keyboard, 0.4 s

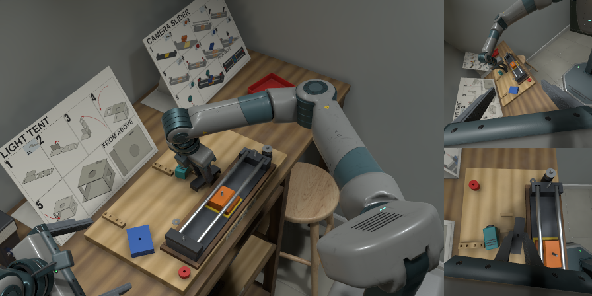R -45 1123 1043, 22 94 25, 75 0 -66, 27. L -211 830 569, 41 62 67, 55 41 -72, 128. Base. Camera 1983, 0 70 72, 100 0 0

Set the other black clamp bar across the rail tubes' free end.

R> d30 r38 w15 q26 x27
